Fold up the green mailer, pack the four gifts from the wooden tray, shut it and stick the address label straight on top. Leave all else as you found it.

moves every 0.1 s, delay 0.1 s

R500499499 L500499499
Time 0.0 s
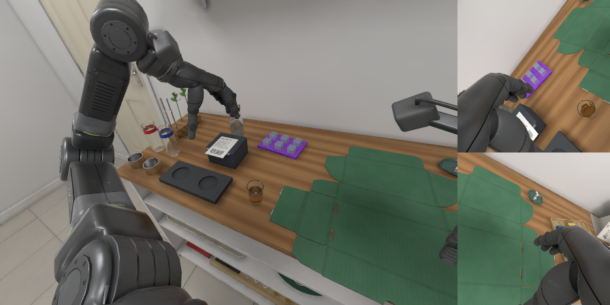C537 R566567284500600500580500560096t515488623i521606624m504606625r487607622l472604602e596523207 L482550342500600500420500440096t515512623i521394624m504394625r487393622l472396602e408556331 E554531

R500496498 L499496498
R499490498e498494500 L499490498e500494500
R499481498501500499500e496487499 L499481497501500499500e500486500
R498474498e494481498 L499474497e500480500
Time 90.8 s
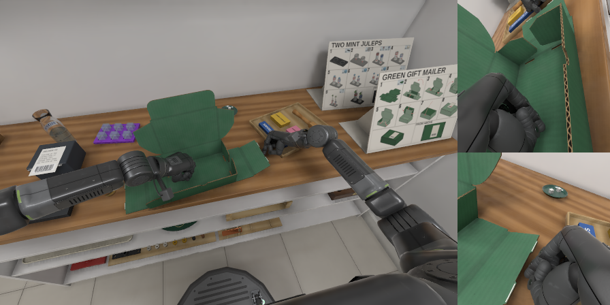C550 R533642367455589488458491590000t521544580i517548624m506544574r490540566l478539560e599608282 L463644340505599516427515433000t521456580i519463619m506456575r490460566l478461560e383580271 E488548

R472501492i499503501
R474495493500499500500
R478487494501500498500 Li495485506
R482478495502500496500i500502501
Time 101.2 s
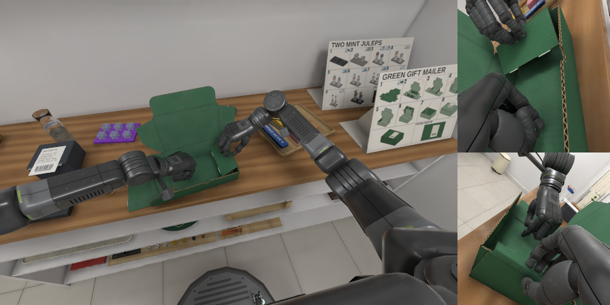C550 R500629355473596491411471465014t515534623i521562625m504564624r488561622l473562609e574599308 L464643341506598517427516433000t521456580i519459621m506456575r490460566l478461560e383580271 E488548

Ri500499500 Li499499501
Rt500502500
R501507501t500501500
R502503501499500501500t500499500i500499500r500499500
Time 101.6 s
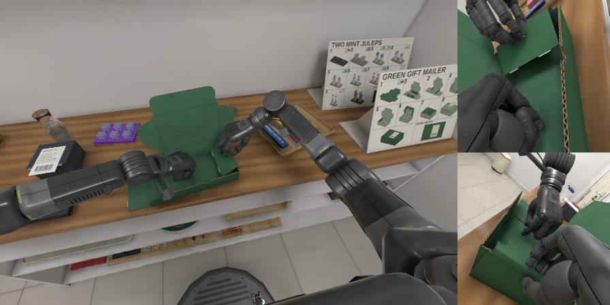C550 R500629355473596491411471465014t516534623i521563625m504565624r488561622l473562609e574599308 L464643341506598517427516433000t521456580i519460621m506456575r490460566l478461560e383580271 E488548

R503500501498500503500i500501500r500501500l500501500
R503497501497501504500t500498500m500502500r500502500l500502500 Li499497501
R502495501498501504500t500497501m500502501r500499500l500503500
R503496501498500505500t500504500i500497500m500499501l499500500 Li498496502
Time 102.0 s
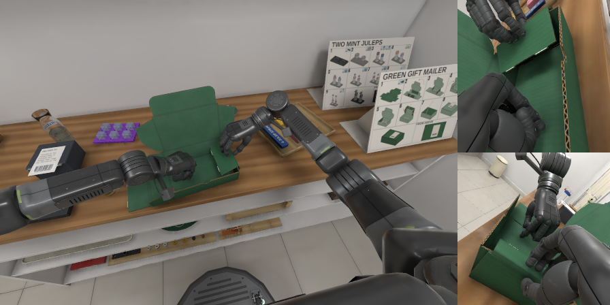C550 R501628355469594488412467467017t515532623i521564625m504566624r488562622l473563609e574600307 L464643340506598516427515433000t521456580i519461621m506456575r490460566l478461560e383580271 E488548

R503499502498500506500l500499500
R504501502497500506500r500499499 Li498495502
R502502501498500505500i500498499m500499499 Li498494502
R500504500499500502500t500505499i500496499m500497499l500498500 Li498495501
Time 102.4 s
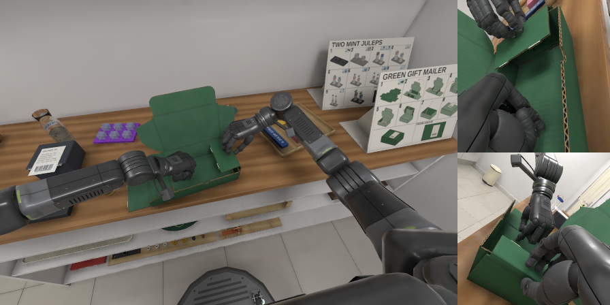C550 R502627356462592486414460468016t515534624i521563625m504566625r488560621l473563609e574600307 L464643340506598516427515433000t521456580i519460621m506456575r490460566l478461560e383580271 E488548

R498506499501500498500 Li498494502
R497507499502500495500m500498500r500501500
R496508499503500492500t500503499
R496510499503500490500
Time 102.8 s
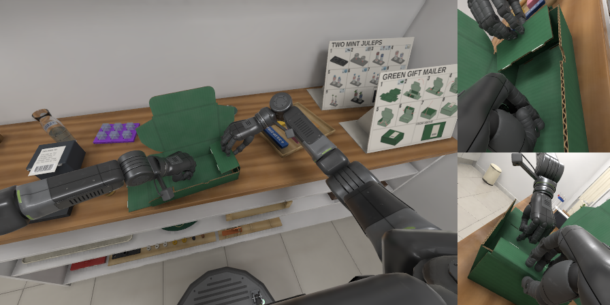C550 R502628356464593487413462467014t515536623i521563625m504566625r488561621l472561609e574601307 L464643341506598517427515433000t521456580i519459621m506456575r490460566l478461560e383580271 E488548

R497509499503500490500e501494503
Li498496502
hold
Li498497501
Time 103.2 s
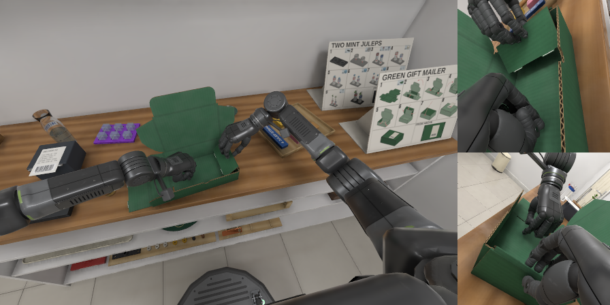C550 R501630355474596491410472466012t515536623i521563625m504564625r488561621l472561609e574599308 L464644341506598517427515433000t521456580i519459621m506456575r490460566l478461560e383580271 E488548

Li499498501
R500505500500500498500i500498500
R498508499502500493500t500501500i500499500
R494511498505500486500t500499500i500501500m500501500 Li499499501
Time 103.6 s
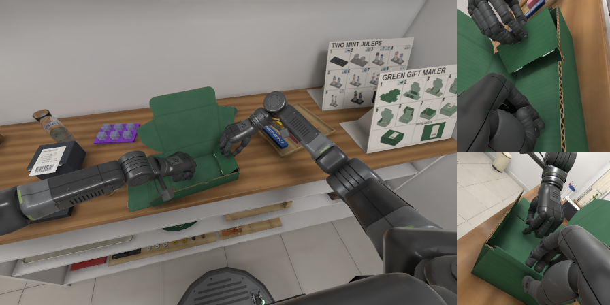C550 R501630355475596491410473466012t515536623i521563625m504564625r488561621l472561609e574599308 L464644341506598517427516433000t521456580i519460621m506456575r490460566l478461560e383580271 E488548

R492513497506500481500t500499500i500501500r500501500l500502500 Li499500500
R491513497507500479500i500499500l500501500
R492513497507500480500t500502499i500499500l500501500
R493514498506500482500t500501499i500502500m500502500r500503500l500503500
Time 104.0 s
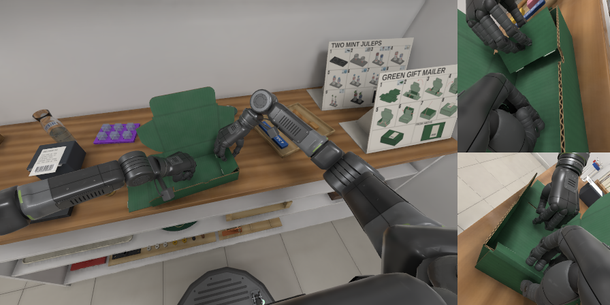C550 R499632355497600500407498464021t515530624i521565625m504567625r488563621l472562609e572596311 L464644341506598517427516433000t521456580i519460621m506456575r490460566l478461560e383580271 E488548

R496515498504500485500t500497500i500506500m500505500r500507500l500509500
R498514499503500489500t500503500i499500500m501500500r500503501l500503500 Li500501500
R500511499502500493500t501510498i499494499m500496499l500497500
R502509500t501512498m500494500r500500501 Li500501500
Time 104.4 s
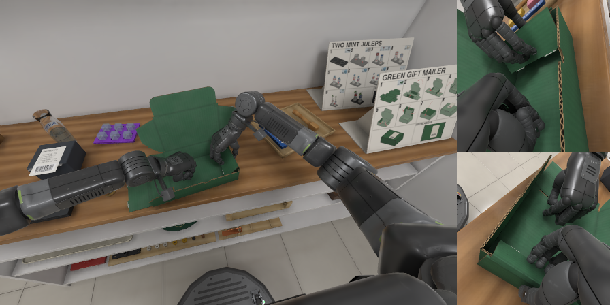C550 R497635354514599506408515464031t515523625i521569625m504571625r488567622l472567609e568594313 L464644341506598517427516433000t521456580i519460621m506456575r490460566l478461560e383580271 E488548

R504509501r500499500
Rr500498499
R505509502m500496500
R505510502r500499500
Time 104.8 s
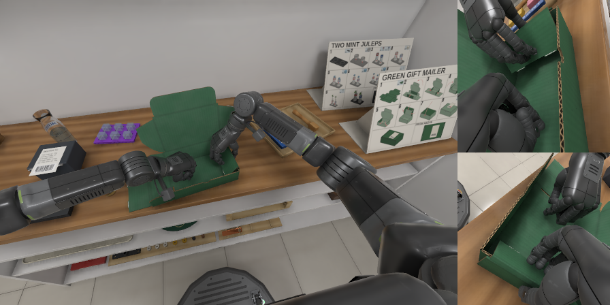C550 R497635354515599507408516464031t514523625i521568625m504570625r488566621l472563609e568594313 L464644341506598517427516433000t521456580i519460621m506456575r490460566l478461560e383580271 E488548

hold
R505510502 Li500500499
hold
Li499500500
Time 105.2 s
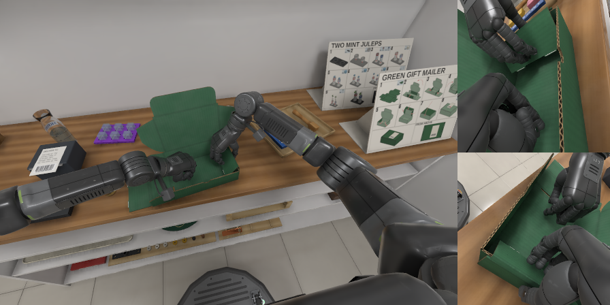C550 R497635354514599507408516464030t514524625i521568625m504570625r488566622l472563609e568594313 L464644341506598517427516433000t521456580i519459621m506456575r490460566l478461560e383580271 E488548

hold
L497502501499499502500i500501500
L499484505499495501500i500502499
L501469507501491499500
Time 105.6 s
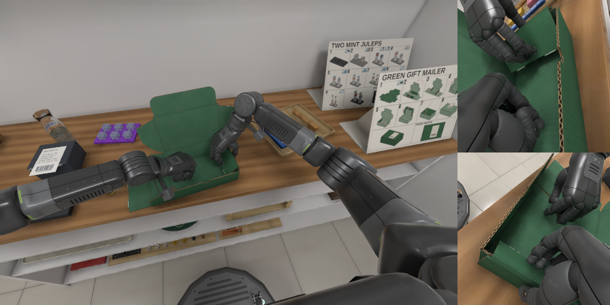C550 R497635354514599507408516464030t514524625i521568625m504570625r488566622l472563609e568594313 L464643341505599516428514432000t521456580i519459621m506456575r490460566l478461560e384580271 E488548

L505462505503488496500i499497502
L506470498504485495500i498492504
L506475495505484494500
L507477494506483493500i499497501
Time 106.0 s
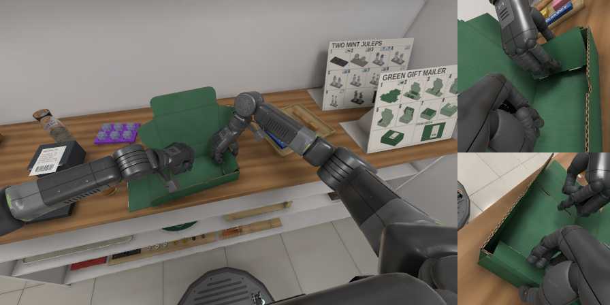C550 R498635354514599507408516464030t515524625i521568625m504570625r488566622l472563609e568594313 L465631341507598521442521421000t521456580i518454624m506456575r490460566l478461560e383581270 E488548

L508478494506483493500
L511481495505482493500i500499500e509518499
L517484496506482494500e516520506
L524488497506482496500
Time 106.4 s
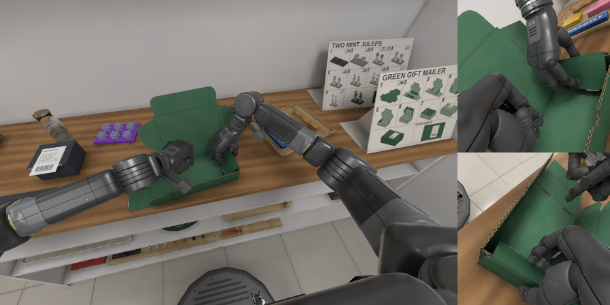C550 R498635354514599507408516464030t515524625i521568625m504570625r488566622l472563609e568594313 L469622339510595530464532412000t521456580i517454624m506456575r490460566l478461560e384587267 E488548

L531492497506482498500
L536495498506481499500i500498501
L539498498506481499500
L541499499505481500500e561523522
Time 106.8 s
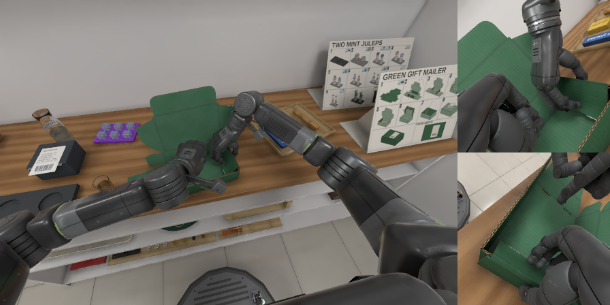C550 R498635354514599507408516464030t515524625i521568625m504570625r488566622l472563609e568594313 L480619338505591540488540409000t521456580i518454624m506456575r490460566l478461560e397597273 E488548

L542500500505482500500e563517520
L543503504505484500500e564512517
L545509510503488500500e561509513
L539510514501492501500e550504510
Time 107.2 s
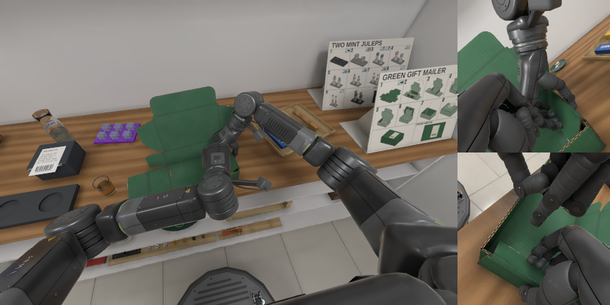C550 R497635354514599507408516464030t515524625i521568625m504570625r488566622l472563609e568594313 L495619339496589546509546412000t521456580i518452625m506456575r490460566l478461560e421605280 E488548

L522507509500496501500
L507502504
hold
hold
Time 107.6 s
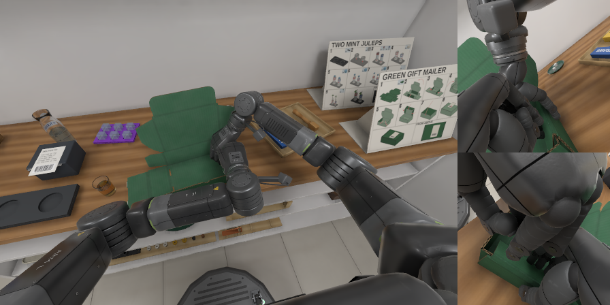C550 R497635354514599507408516464030t515524625i521568625m504570625r488566622l472563609e568594313 L503621342492588546514547413000t521456580i518452625m506456575r490460566l478461560e434606283 E488548

hold
hold
L500501502
hold
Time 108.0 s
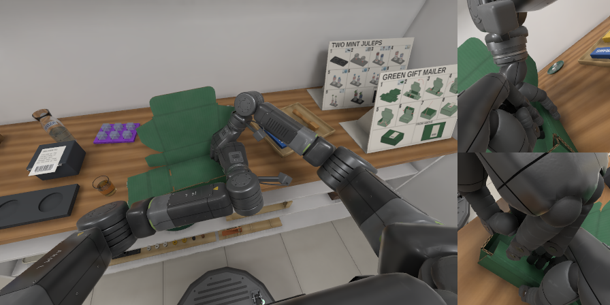C550 R497635354514599507408516464030t515524625i521568625m504570625r488566622l472563609e568594313 L503621342492588546513547413000t521456580i518452625m506456575r490460566l478461560e434606283 E488548

L499501502
hold
hold
hold
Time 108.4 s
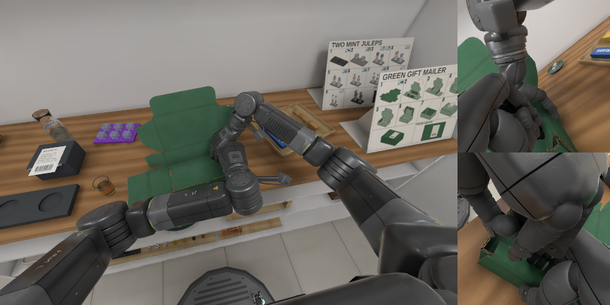C550 R497635354514599507408516464030t515524625i521568625m504570625r488566622l472563609e568594313 L503622342493588546513547413000t521456580i518452625m506456575r490460566l478461560e434606283 E488548

L502507501
L503513501
L503516500
L501513500
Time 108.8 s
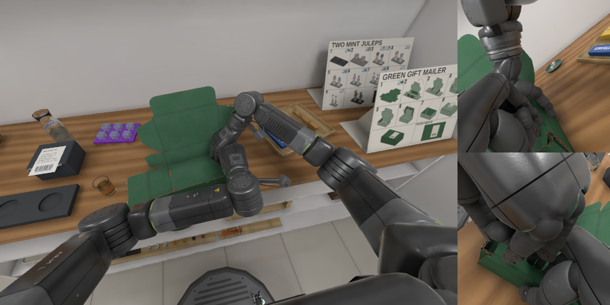C550 R497635354514599507408516464030t515524625i521568625m504570625r488566622l472563609e568594313 L504625343492588546513547413000t521456580i518452625m506456575r490460566l478461560e434607282 E488548

L500508500
Li500501500
L499508502499500500500
Li500502499
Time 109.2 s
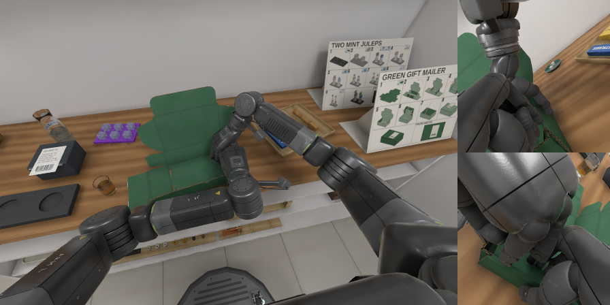C550 R498635355514599507408516464030t514524625i521568625m504570625r488566622l472563609e568594313 L504626343493588547514548413000t521456580i517450625m506456575r490460566l478461560e435608282 E488548

L499508502
R504509501t501506499i500497500m500498500 Li500503499
R503508501t501500500i500500501m500499500 L497510501
R502507500t500499500i500501500m500501500r500501500l500501500 L496512501
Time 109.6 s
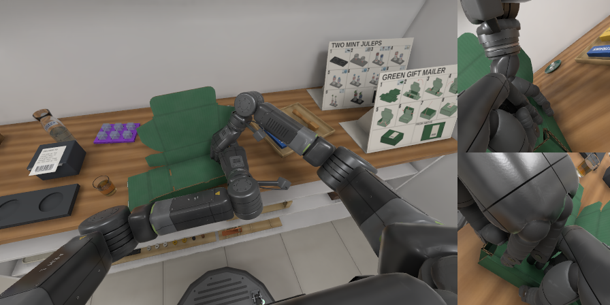C550 R497635354514599507408516464030t514524625i521568626m504570625r488566622l472563609e568594313 L504626343493588548514548414000t521456580i517450625m506456575r490460566l478461560e434608282 E488548

R502506500t500499500i500502500m500502500r500502500l500502500 L495514500i500504499
R501505499t500498500i500503500m500503500r500503500l500503500
R500503499t500498500i500503500m500503500r500503500l500503500 L494514501i501505498
Li500504499
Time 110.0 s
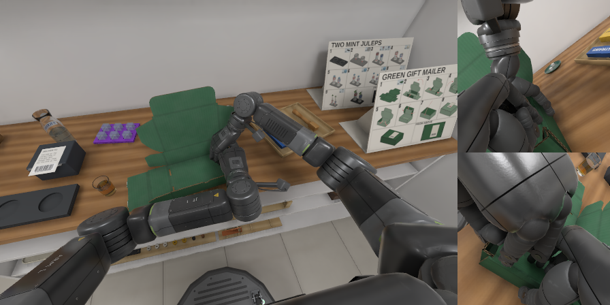C550 R497635354515599507408517465035t514522625i521571626m504573625r487569622l472565609e568594313 L504626342494587549514549414000t521456580i517450625m506456575r490460566l478461560e433608281 E488548

Ri500501500r500502500 Li501505498
Ri500501500r500501500 L496515501
L496516501
Rr500499500 L496517500
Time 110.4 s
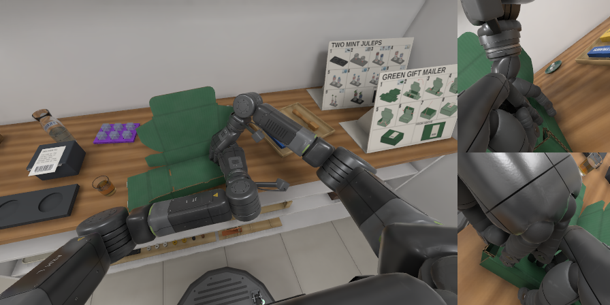C550 R497636353516599507408517465038t514521625i520573625m504575625r487571622l472567609e568594313 L504626342494587549514549414000t521456580i517452625m506456575r490460566l478461560e433609281 E488548

hold
Ri501499500
hold
hold
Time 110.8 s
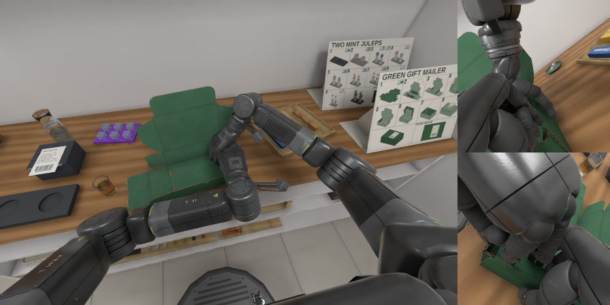C550 R497636353516599506408517465038t514520625i521573625m504575625r487570622l472567609e568594313 L504626342494587549514549414000t521456580i517452625m506456575r490460566l478461560e433609281 E488548

R501501502t501507500i501500500m501495500l500494500
R502502502500501499500i499500500
R503502502t501507500i499500500m501500500l501494500
R503503502500500499500t501508498i500495499m500497499r500499500l501508500 L496516501
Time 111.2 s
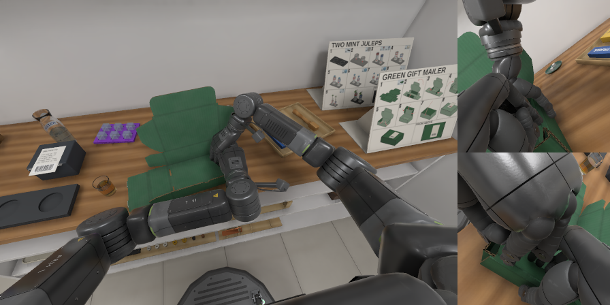C550 R498636354516598506408518465034t515525625i521574625m504574626r487570622l472561609e568594313 L504626342494587549514550414000t521456580i517452625m506456575r490460566l478461560e433609281 E488548

R503503502m500496498
R504504502t500507498i500494499m500494498l500506500
R504504502m500494499
R504504503r500498499
